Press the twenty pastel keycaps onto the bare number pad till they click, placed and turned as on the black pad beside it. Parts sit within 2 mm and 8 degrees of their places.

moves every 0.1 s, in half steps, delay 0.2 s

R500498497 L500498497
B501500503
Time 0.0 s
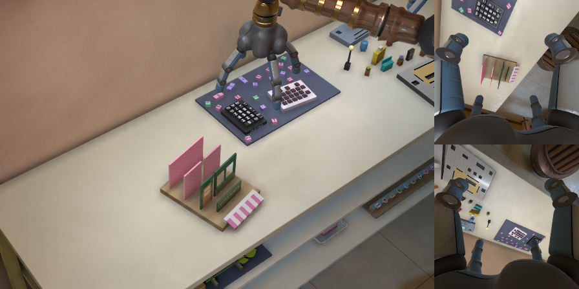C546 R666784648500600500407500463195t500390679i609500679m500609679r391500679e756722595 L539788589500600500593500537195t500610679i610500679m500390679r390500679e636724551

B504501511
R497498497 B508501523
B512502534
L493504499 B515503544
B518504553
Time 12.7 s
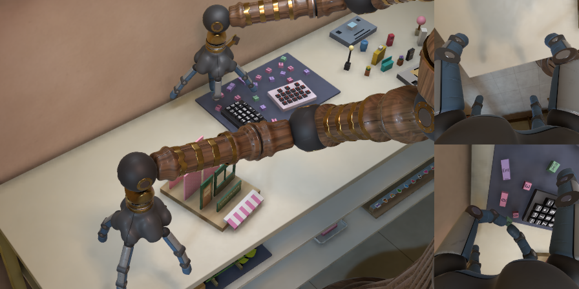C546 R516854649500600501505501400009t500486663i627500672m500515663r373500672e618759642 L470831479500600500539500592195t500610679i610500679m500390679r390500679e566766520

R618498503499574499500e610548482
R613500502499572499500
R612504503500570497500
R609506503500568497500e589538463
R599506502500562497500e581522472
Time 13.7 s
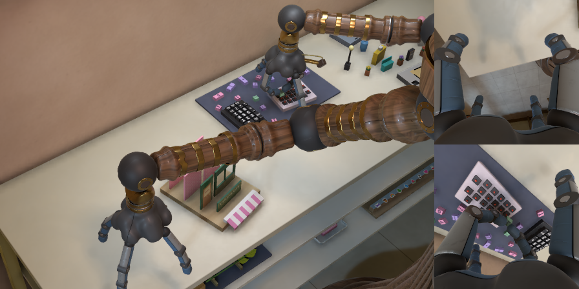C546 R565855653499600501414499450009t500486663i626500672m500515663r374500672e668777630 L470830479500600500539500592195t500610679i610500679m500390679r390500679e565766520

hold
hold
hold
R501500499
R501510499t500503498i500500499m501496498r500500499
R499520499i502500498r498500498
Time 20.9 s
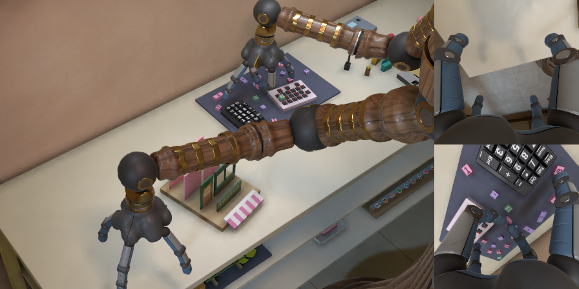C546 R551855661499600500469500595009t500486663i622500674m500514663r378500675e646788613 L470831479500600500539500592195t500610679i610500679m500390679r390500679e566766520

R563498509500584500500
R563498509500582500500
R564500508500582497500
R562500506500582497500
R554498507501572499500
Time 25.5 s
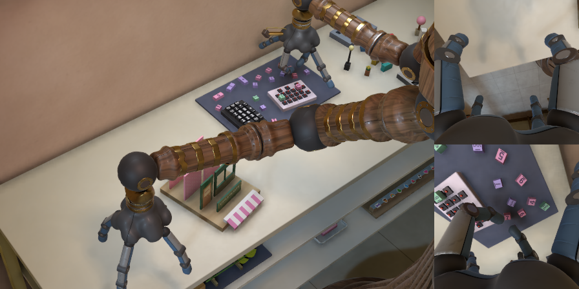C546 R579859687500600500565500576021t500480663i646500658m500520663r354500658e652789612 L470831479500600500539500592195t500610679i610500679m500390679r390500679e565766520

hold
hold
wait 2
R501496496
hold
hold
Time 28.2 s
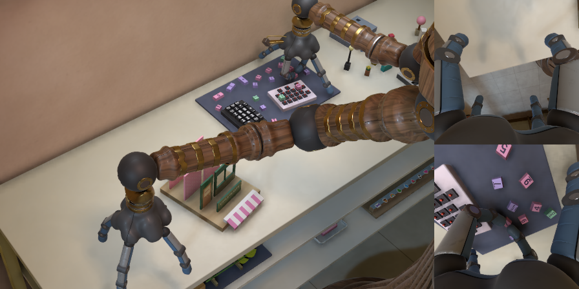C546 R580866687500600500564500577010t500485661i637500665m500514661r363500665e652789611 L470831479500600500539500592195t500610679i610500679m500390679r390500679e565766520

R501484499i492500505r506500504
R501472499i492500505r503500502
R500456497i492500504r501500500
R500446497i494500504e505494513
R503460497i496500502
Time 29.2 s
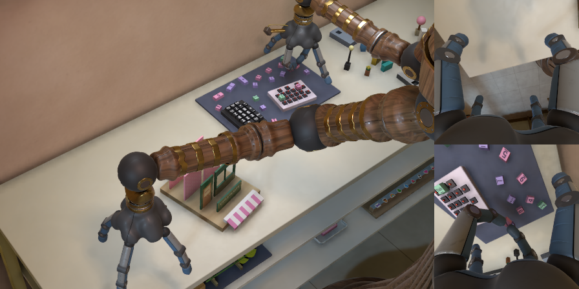C546 R580855687500600500564500577010t500485661i621500674m500514661r374500673e653789612 L470831479500600500539500592195t500610679i610500679m500390679r390500679e565766520

R499498483500504500500
R497498465500510500500
R495498435500516500500
R491498413501522501500
R491500401501526499500
R492500403501526499500
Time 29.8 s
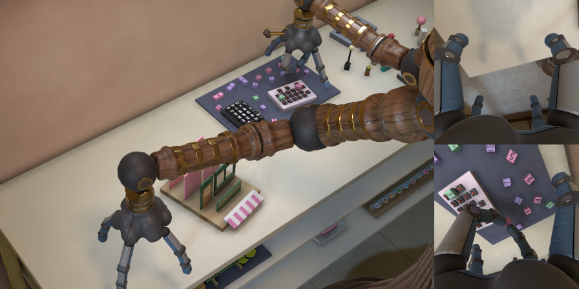C546 R579855677500600500571500571010t500485661i621500674m500514661r374500673e652794599 L470831479500600500539500592195t500610679i610500679m500390679r390500679e565766520

R493500414500524500500
R495500432499518499500
R497500456499510499500
R499500477499506499500
hold
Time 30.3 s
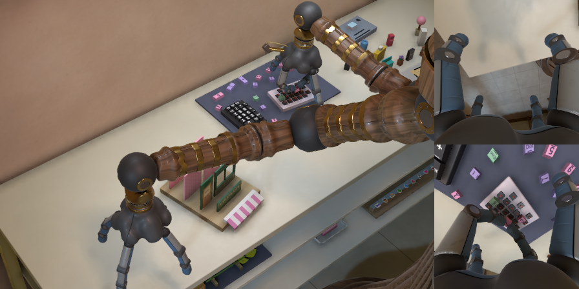C546 R577855654500600500584500554010t500485661i621500674m500514661r374500673e649799579 L470831479500600500539500592195t500610679i610500679m500390679r390500679e565766520

hold
Rt500502499
hold
hold
R503510497500498500500t500501499i503500499m500498499r492500495
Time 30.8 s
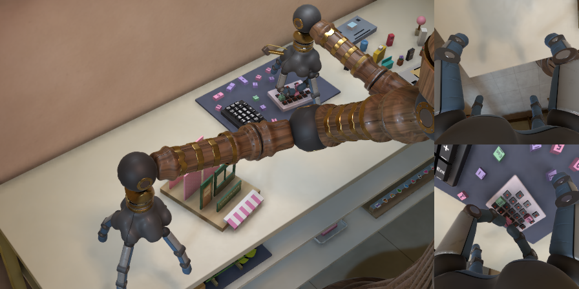C546 R577855653500600500585500553010t500485662i621500674m500514661r374500673e649799579 L470831479500600500539500592195t500610679i610500679m500390679r390500679e565766520

R503522497500496500500t500501500i506500497m500499500r491500494
R501518499501496501500i508500496r490500493
R500510497t500501500i505500497r494500496
R500504497t500500499i499500500m500500499r502500501
R501502499t500499500i495500503r506500504
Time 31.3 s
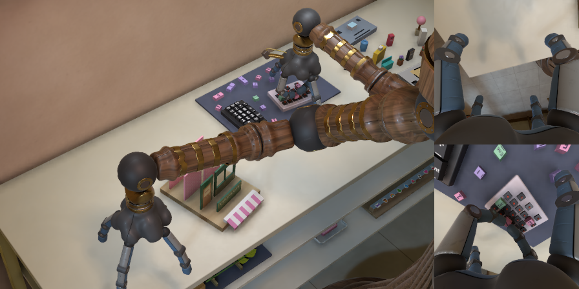C546 R577859653500600500584500555009t500485662i627500671m500514662r367500668e649799578 L470831479500600500539500592195t500610679i610500679m500390679r390500679e565766520

Rt500498500m500502500
Rt500498500r504500503
R500496497t500498500i509500494m500503501r493500495
R501492496i514500491m500503501r489500492
R503484497t500499501i515500490r488500491
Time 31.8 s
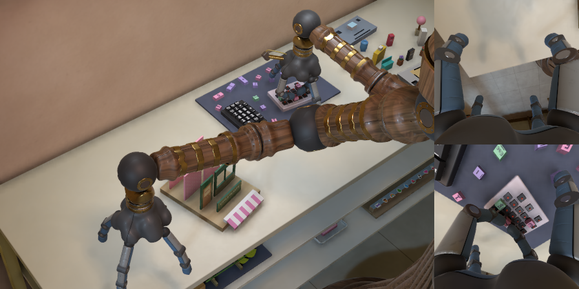C546 R577860653500600500584500555013t500483662i624500674m500516662r371500671e649799578 L470831479500600500539500592195t500610679i610500679m500390679r390500679e565766520

R498480496t500497501i514500490m500503501r492500494
R488482483500498500500i509500492r495500495
R475488468500496500500i506500494m500502500r495500495
R448494441500492500500r494500495
R425500416500488500500i502500498m500501500e493498507
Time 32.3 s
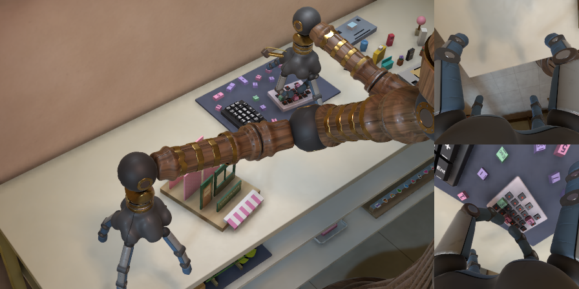C546 R575856651500600500583500556020t500480663i643500660m500519663r360500663e648799577 L470831479500600500539500592195t500610679i610500679m500390679r390500679e565766520

R416502405500488500500i502500499
R418502407500488500500
R415502404500486500500
R416504408499488501500
R428504422499490501500
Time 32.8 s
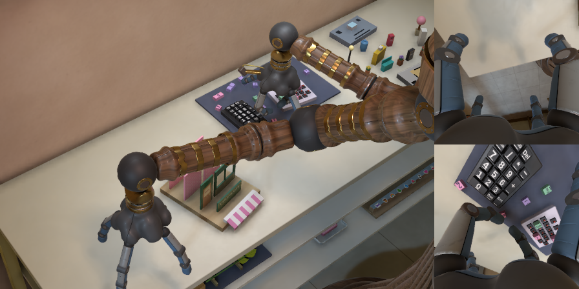C546 R554857627501600501576499564021t500479663i647500657m500520663r354500657e645798580 L470831479500600500539500592195t500610679i610500679m500390679r390500679e566766520

R444504437499490501500e475488542
R465502459e484492529
R484500479e491496516
Re496498510
R501496499500498503500
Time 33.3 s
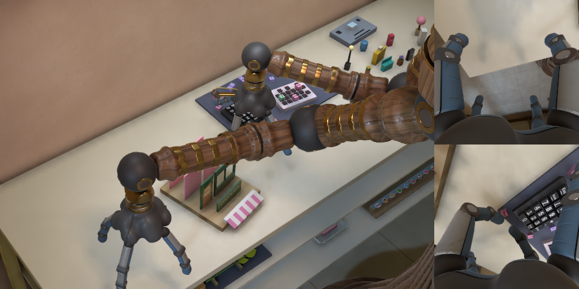C546 R538858610501600501571499570021t500479663i646500657m500520663r354500658e639796588 L470831479500600500539500592195t500610679i610500679m500390679r390500679e566767520

hold
hold
hold
hold
R501500501
hold
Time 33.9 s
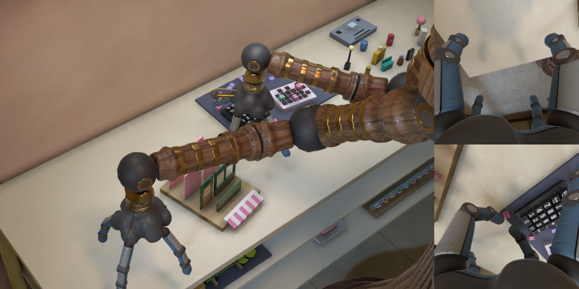C546 R538858610500600500571500571021t500479663i646500657m500520663r354500658e640797587 L470831479500600500539500592195t500610679i610500679m500390679r390500679e566766520

hold
hold
R501514499
R501528499500502500500
R501530499
R501524499
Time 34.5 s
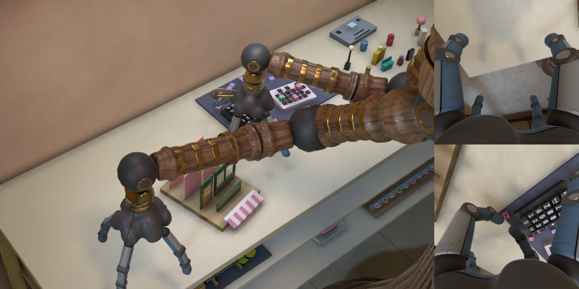C546 R538861610500600500571500571021t500479663i646500657m500520663r354500658e640797587 L470831479500600500539500592195t500610679i610500679m500390679r390500679e566766520

R501516499
R501510499t500503500m500498500
Rt500505500m500495500
Rt500505500
Rt500505500m500495500
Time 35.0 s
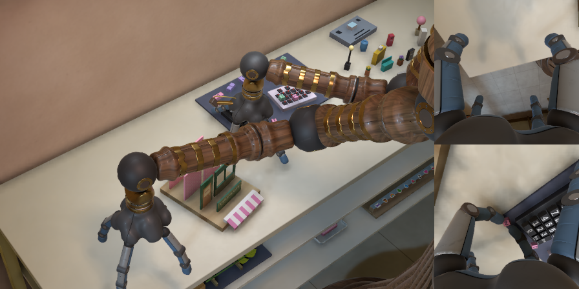C546 R538866610500600500571500570019t500481663i646500657m500520663r354500658e640797587 L470831479500600500539500592195t500610679i610500679m500390679r390500679e566766520

Rt500505500m500501500
Rt500505500m500501500
Rt500501498i499500501m500497498
Rt500501497i496500504m500492495r504500504
Ri492500507r508500507
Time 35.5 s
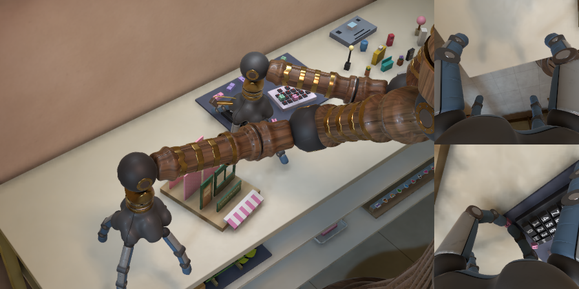C546 R538866610500600500571500570010t500488664i646500657m500517663r354500658e640797587 L470831479500600500539500592195t500610679i610500679m500390679r390500679e566766520

Ri491500508m500494497r509500507
R501496499t500503498i492500507r509500507
R501486499i493500505
R501472499r508500505
R501456499
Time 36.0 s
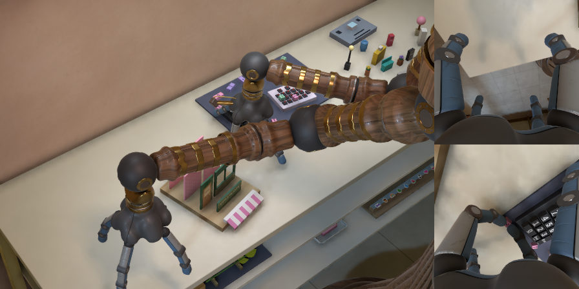C546 R538865610500600500571500570009t500486662i637500666m500515663r364500666e640797587 L470831479500600500539500592195t500610679i610500679m500390679r390500679e566766520

R503448500500498500500i501500499r506500504e496494521
R510458507500486500500r506500504
R518478516499472499500
R529492527499450499500
R540496542500432500500
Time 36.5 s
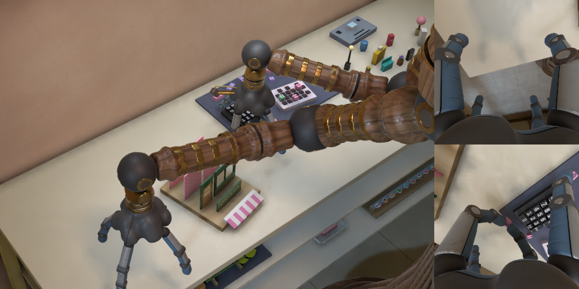C546 R539855611500600500566500575009t500486663i627500672m500515663r373500672e641796588 L470831479500600500539500592195t500610679i610500679m500390679r390500679e566766520

R544498547500424500500e524500512
R545498545500422500500e526498519
R547498549501420499500e526496522
R547498549501418499500e528494529
R548498551500416500500e534492540
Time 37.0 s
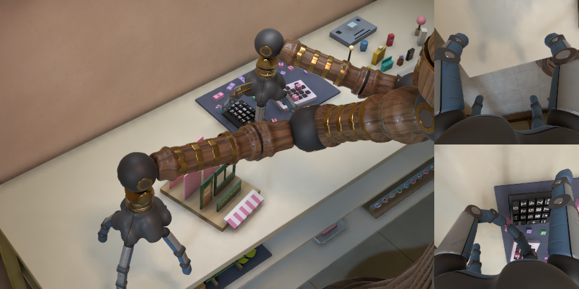C546 R549854624499600500504500600009t500486663i627500672m500515663r376500674e648797589 L470831479500600500539500592195t500610679i610500679m500390679r390500679e565766520

R551498553499414499500e542486555
R553498555500410497500e549478570
R553498555501408499500e555468582
R553498555500410500500e560460588
R553496555499410499500
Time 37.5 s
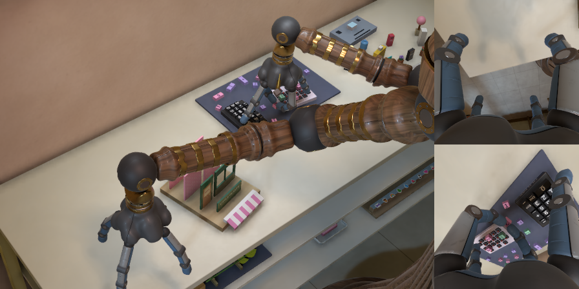C546 R562854639500600500428500569009t500486663i627500672m500515663r376500674e662792603 L470831479500600500539500592195t500610679i610500679m500390679r390500679e565766520

R551496553499408499500
R551500553500408500500
R550502552499412501500
R543502545497424500500
R534502534500442500500
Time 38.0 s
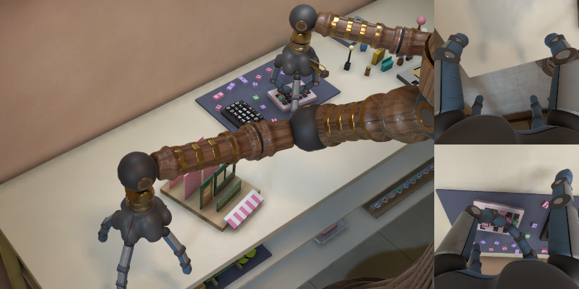C546 R577855655500600501401500488009t500486663i627500672m500515663r376500674e678778626 L470831479500600500539500592195t500610679i610500679m500390679r390500679e565766520

R520500519500464500500
R509498508500482500500
hold
R501498499
hold
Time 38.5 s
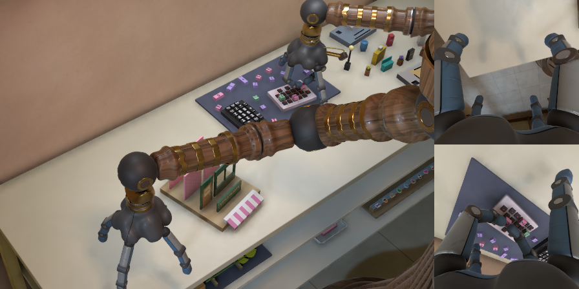C546 R583855662500600500413500450009t500486663i627500672m500515663r376500674e682771633 L470831479500600500539500592195t500610679i610500679m500390679r390500679e565766520

hold
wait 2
R500496494
hold
hold
R501500499
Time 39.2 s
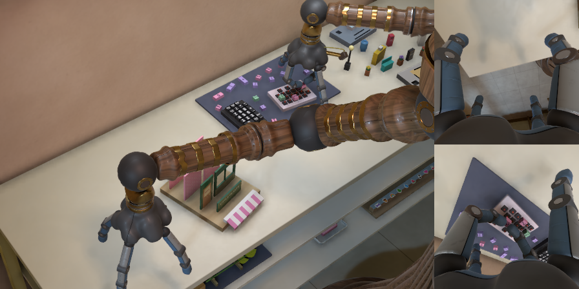C546 R583855662500600500413500451009t500486663i627500672m500515663r376500674e682771633 L470831479500600500539500592195t500610679i610500679m500390679r390500679e565766520

R501512499t500502499i506500496m499496497r499500499
R501522496i508500495r497500498
R501518496t500501500i509500494m499497498r496500497
R501510499i505500496m499498499
Rt500501500i498500502m500499500r501500500
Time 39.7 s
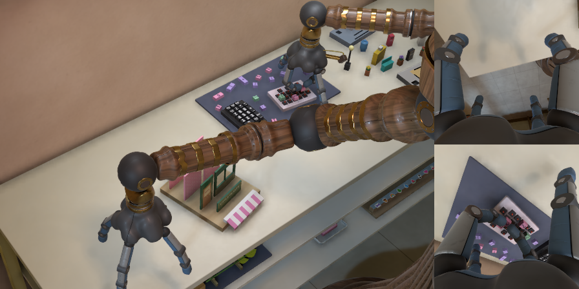C546 R583859662500600500413500451009t500486663i633500668m500514662r374500672e682772632 L470831479500600500539500592195t500610679i610500679m500390679r390500679e565766520

R501500499t500500499i494500504m501501500r503500502
Rt500498499m501502500
Rt500497500m500503500
R500496497t500496500i504500497m500504500r495500497
R500492497i511500492r487500491
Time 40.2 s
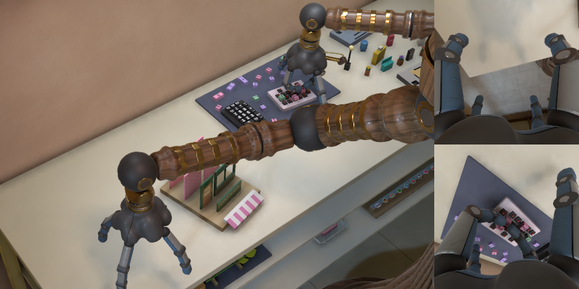C546 R583860662500600500413500451012t500484663i629500671m500516662r375500673e681772632 L470831479500600500539500592195t500610679i610500679m500390679r390500679e565766520

R501486499t500498500i512500491r484500489
R500480500500502500500t500498500i512500491m500503500r485500489
R492482509500510500500t500498500i508500493r490500492
R478488526500524500500r494500495
R457494555500548500500i503500497m500501501
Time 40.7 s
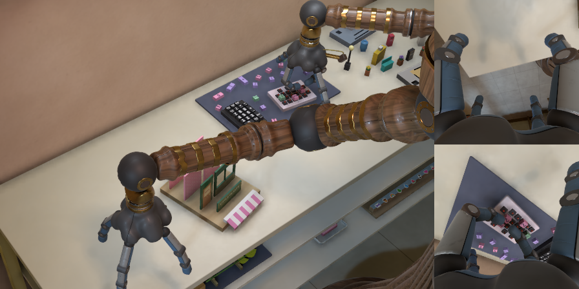C546 R582857663500600500411500454020t500480663i642500661m500520662r358500661e681772633 L470831479500600500539500592195t500610679i610500679m500390679r390500679e565766520

R438500579500568500500i502500498
R431504586501578501500r499500499e399496526
R431506586503578500500e401484530
R440504576504566501500e409480527
R452502557504552501500e426480521
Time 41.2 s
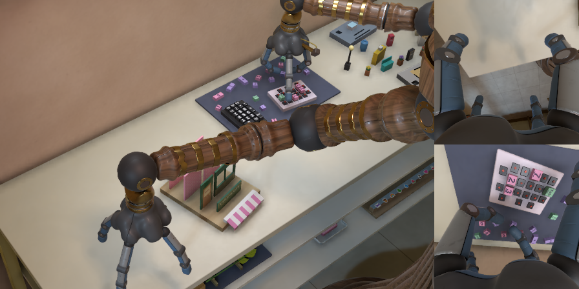C546 R565857683501600499401501514021t500480663i646500658m500521663r354500658e658772638 L470831479500600500539500592195t500610679i610500679m500390679r390500679e565766520

R472498536503534503500
R486496517503518503500
R496496507
hold
hold
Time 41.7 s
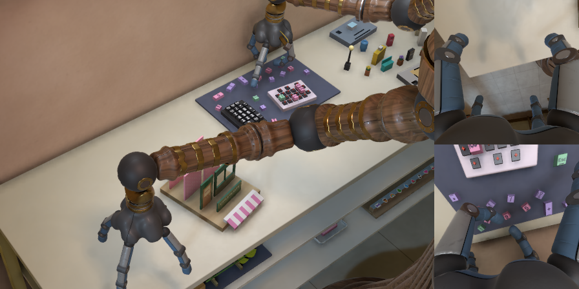C546 R558858693500600499409501542021t500480663i646500658m500521663r354500657e647768641 L470831479500600500539500592195t500610679i610500679m500390679r390500679e566767520

hold
R503514497
R503528497
R500530497
R501524499
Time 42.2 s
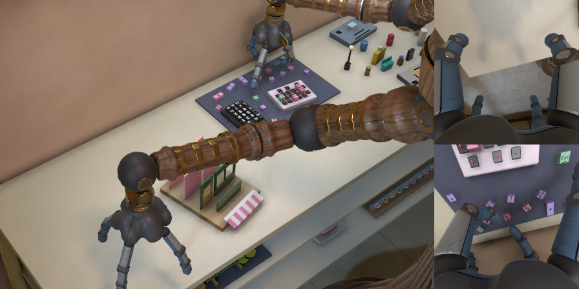C546 R558862693500600500409500541021t500480663i646500658m500521663r354500657e646769640 L470831479500600500539500592195t500610679i610500679m500390679r390500679e565767520

R503514497
R501506496t500503500m500497500
Rt500505500m500495500
Rm500494500
R501498499t500505500m500494499
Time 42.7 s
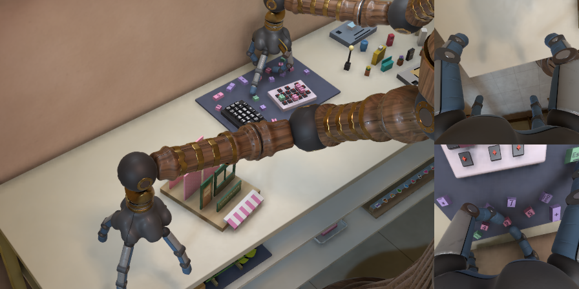C546 R558866693500600500409500541017t500482663i646500658m500519663r354500657e645770639 L470831479500600500539500592195t500610679i610500679m500390679r390500679e565767520

Rt500505500m500494499
Rt500505500m500494500
Rt500501499i499500501m500497498r501500501
Rt500503496i494500505m499494494r507500506
R501498496i492500506
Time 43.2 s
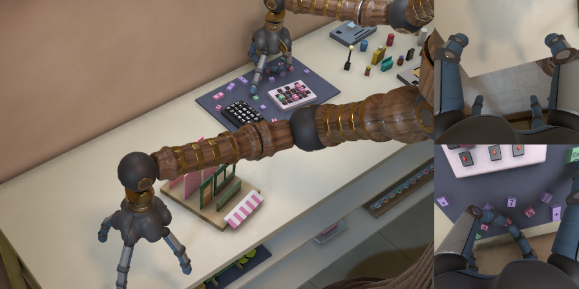C546 R558865693500600500409500541009t500486664i646500658m501514665r354500657e645770639 L470831479500600500539500592195t500610679i610500679m500390679r390500679e565766520

R501486496t500505497i492500506m499493496r508500506
R501472499i492500506r508500506
R501454499i492500505r508500506
R503444497500504500500i492500505r508500505e509486514
R505456491500514500500i492500505r508500505
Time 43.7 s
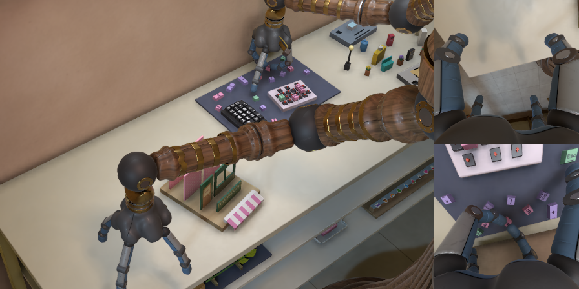C546 R558860693500600500409500541009t500486664i634500666m500514664r365500666e646770640 L470831479500600500539500592195t500610679i610500679m500390679r390500679e565767520

R508476483500528500500r508500505
R513490468500556500500i495500503r508500505
R517496456499582499500i495500503r507500504
R519498450499592499500e507544446
R522498450500592500500i496500503e507542443
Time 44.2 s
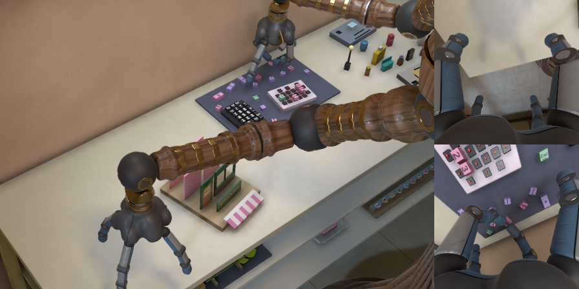C546 R560854687500600500434500575008t500486664i625500672m500514664r377500674e651775634 L470831479500600500539500592195t500610679i610500679m500390679r390500679e565766520

R521500451501592499500e502542439
R521500451500594500500e496542436
R519498450500592500500
R521498451499592499500
R521502451500592497500
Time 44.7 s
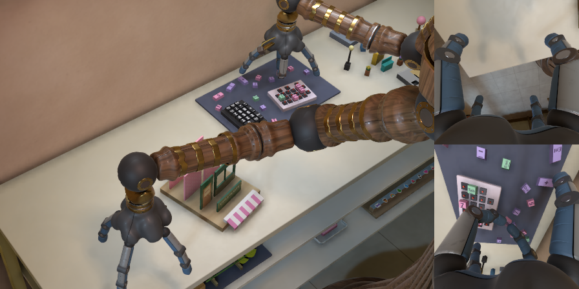C546 R566854674499600500518500598008t500486664i622500674m500514664r379500675e653788614 L470831479500600500539500592195t500610679i610500679m500390679r390500679e565766520

R521504451500590497500e491526434
R518504457501578499500e494520445
R514504467501562499500
R508502477500540500500
R504500487500518500500
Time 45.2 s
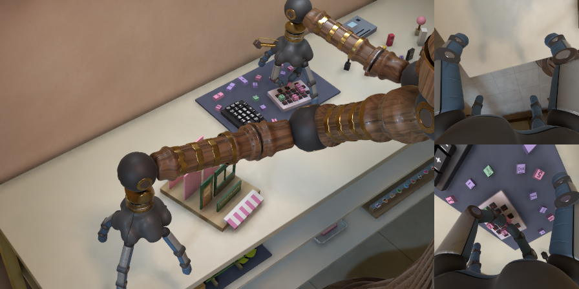C546 R571855663500600500582500557008t500486664i622500674m500514664r379500675e651795595 L470831479500600500539500592195t500610679i610500679m500390679r390500679e565766520

R503498494501506499500
hold
hold
hold
R501508499i501500499m500494496r499500499
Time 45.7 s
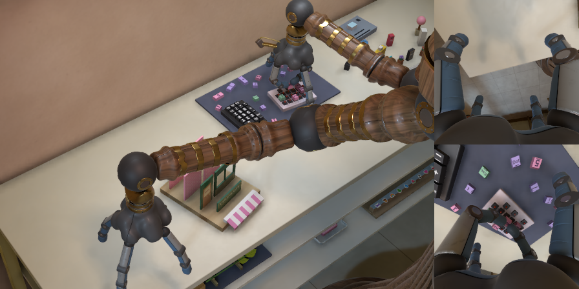C546 R572855661500600500587500549008t500486664i622500675m500514664r379500675e651796593 L470831479500600500539500592195t500610679i610500679m500390679r390500679e566766520

R501518499t500504497i504500498r496500498
R500516497t500503498i507500496m500495497r493500496
R500508497i509500495r491500495
R503504497i508500495m499496497r491500495
Rt500502498i505500497m500497498r495500497
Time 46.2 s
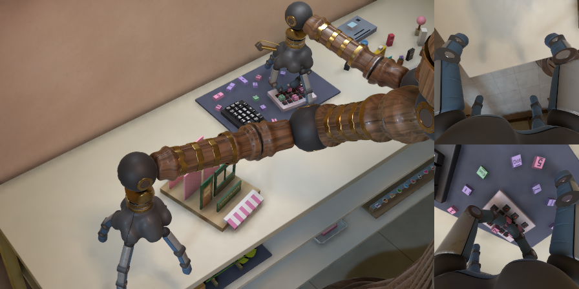C546 R572859661500600500587500549009t500486664i627500671m500514664r373500671e650796593 L470831479500600500539500592195t500610679i610500679m500390679r390500679e565766520

Rt500501499i498500501m500499499r502500501
R501496499t500499500i495500503m500501500r506500504
Rt500498500m500502500
Rt500497500m500503500
Rt500495500i507500496m500505500r494500496
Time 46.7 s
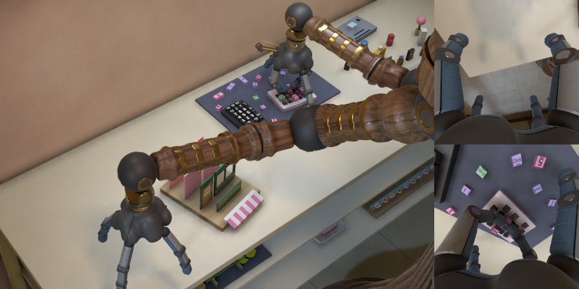C546 R572859661500600500587500549009t500485664i628500671m500515664r372500671e650796592 L470831479500600500539500592195t500610679i610500679m500390679r390500679e566766520

Ri513500491m500504499r488500492
Ri514500490r487500491
Rt500500499i511500491r489500491
Ri507500494r493500494
Ri505500496r495500496
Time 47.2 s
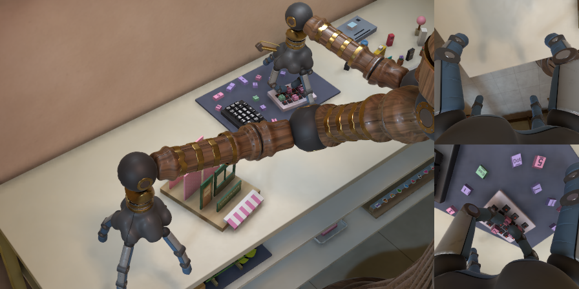C546 R572859661500600500587500549019t500481663i641500662m500519663r360500663e650796592 L470831479500600500539500592195t500610679i610500679m500390679r390500679e565766520

Rr492500493
Rr495500496
R500496497r497500497
R500494497
R501486499
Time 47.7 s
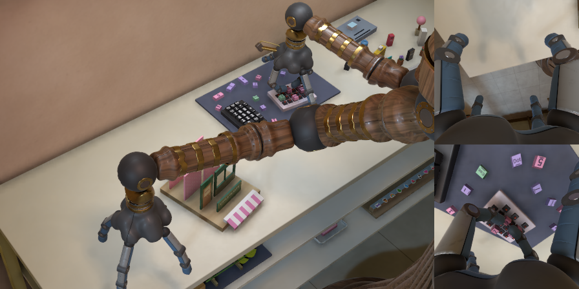C546 R572859661500600500587500549018t500481663i646500658m500519663r355500658e650796592 L470831479500600500539500592195t500610679i610500679m500390679r390500679e565766520

R503480500
R510482510
R518488525499498501500
R534496551499494501500
R548502575500492500500e519482556
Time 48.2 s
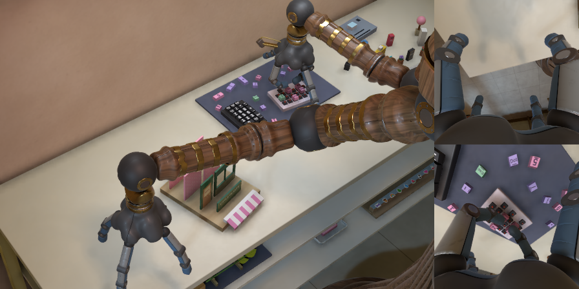C546 R574855664500600500587500550018t500481663i646500658m500519663r354500657e651796594 L470831479500600500539500592195t500610679i610500679m500390679r390500679e566766520

R554506586500490500500
R555506584500490500500
R546506571500492500500
R539504555
R524500533501498501500
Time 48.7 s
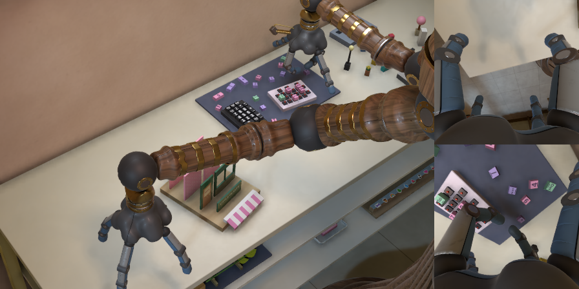C546 R587858687500600499582500557018t500481663i646500658m500519663r354500657e655791608 L470831479500600500539500592195t500610679i610500679m500390679r390500679e565766520

R510498515503498500500e508492518
R506498503m500499500
hold
R500498497
hold
